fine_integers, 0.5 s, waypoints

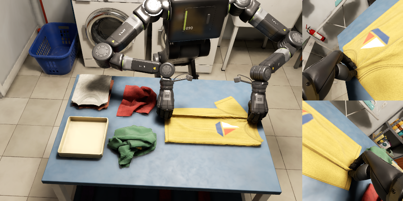R 426 -207 16, 0 0 -100, 98 -21 0, 0, tips 16 37 125, 21 51 126, 4 50 125, -12 47 121, -28 49 110. L 504 171 16, 0 0 -100, -98 21 0, 0, tips 15 -36 125, 21 -51 126, 5 -51 125, -13 -47 122, -28 -49 109. Base. Camera 1259 -447 1034, -67 13 -73, 17 99 2
42627,-20723,1650,-24390,-19751,-47,0,1595,3723,12497,2101,5053,12571,418,5049,12549,-1225,4666,12140,-2757,4895,10951,50401,17117,1608,19743,-24419,7,0,1497,-3649,12467,2119,-5087,12553,500,-5116,12535,-1264,-4685,12181,-2758,-4909,10937,0,0,0

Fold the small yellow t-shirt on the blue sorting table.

43102,-20975,3409,-24375,-19747,10,0,2168,8392,9621,1800,2304,11072,500,3636,11837,-1223,4748,12189,-2793,4978,10946,51162,17004,3441,19740,-24415,-34,0,2163,-8272,9624,1888,-2547,11147,499,-3762,11762,-1264,-4677,12181,-2751,-4905,10937,1,-1,-1
